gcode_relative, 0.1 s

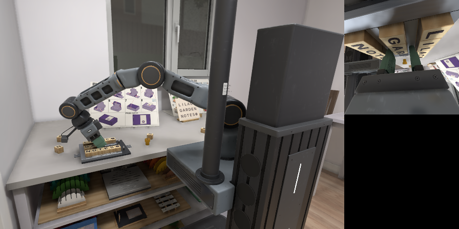R 353 428 782, 0 -50 -87, 100 0 0, 35. Base. Camera -454 525 1119, 85 -47 -26, -48 -88 3

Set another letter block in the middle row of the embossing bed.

G91 G1 X-0.1 Y0.3 Z5.6 A0.0 B0.0 C0.0 S43.5
